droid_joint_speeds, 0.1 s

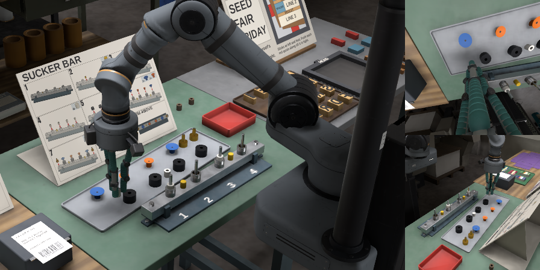R joints 10 -46 43 100 -11 42 -8, 530 203 65, 0 0 -100, 55 -84 0, 15. Torso joints 823. Camera -468 1064 1046, 55 -64 -53, -74 -67 5

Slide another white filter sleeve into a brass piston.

[0.12, -0.02, -0.64, 0.25, -0.13, 0.46, -0.23, 0.93, 0.000]
